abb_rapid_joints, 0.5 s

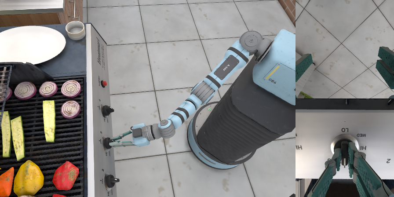R joints 56 9 39 -47 -47 58, 685 -442 821, 65 -66 -38, 71 71 0, 13. L joints 69 0 46 0 -114 0, 552 212 812, 0 0 -100, 0 100 0, 120. Torso joints 181. Camera 862 -207 1724, -42 -24 -87, -60 80 7
T_ROB_R: MoveAbsJ [56.2,9.1,39.3,-46.9,-46.5,57.6], vmax, fine, tool0;
T_ROB_R: g_MoveTo 12.8;
T_ROB_L: MoveAbsJ [68.6,0.0,45.9,0.0,-114.5,0.0], vmax, fine, tool0;
T_ROB_L: g_MoveTo 120.0;
Set_torso [181.1];

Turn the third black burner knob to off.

T_ROB_R: MoveAbsJ [55.6,9.0,40.6,-46.5,-47.3,56.7], vmax, fine, tool0;
T_ROB_R: g_MoveTo 34.0;
T_ROB_L: MoveAbsJ [68.5,0.0,46.0,0.0,-114.5,0.0], vmax, fine, tool0;
